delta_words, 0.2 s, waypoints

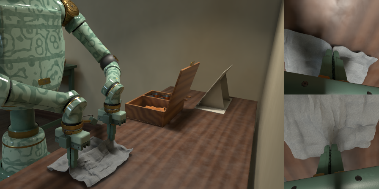R -205 467 730, 0 100 -1, 89 0 -46, 2. L -100 468 941, 0 100 -1, 90 -1 -44, 2. Base. Camera 516, 2 28 96, 100 -7 0

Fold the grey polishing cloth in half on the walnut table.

R up 30 near 1 tipaway 0 L right 1 up 31 tipaway 0 open 1 B500500500
